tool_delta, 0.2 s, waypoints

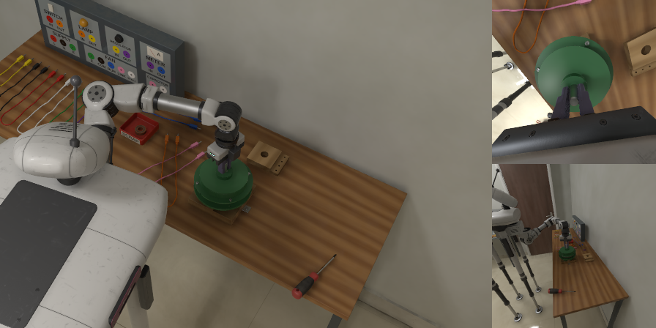R 48 1411 1109, 1 100 -1, 68 0 73, 16. Base. Camera 1569, 6 78 62, 100 -8 0

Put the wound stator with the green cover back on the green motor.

R500500498500500500484 B500500500
